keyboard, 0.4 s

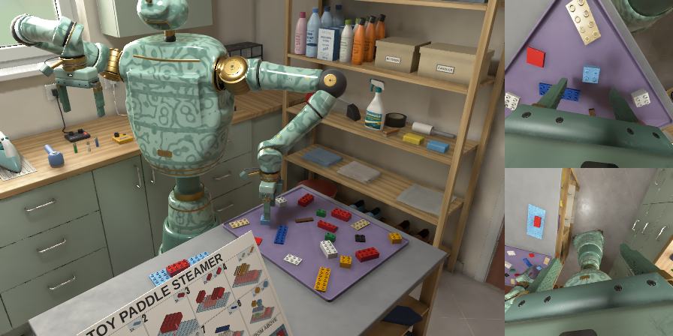R -487 393 1151, 0 100 0, -94 0 35, 110. L 51 777 1216, 0 100 -1, 23 1 97, 78. Base. Camera 838, 0 45 89, 100 1 0

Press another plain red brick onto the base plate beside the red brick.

L> d83 r1 w75 e15
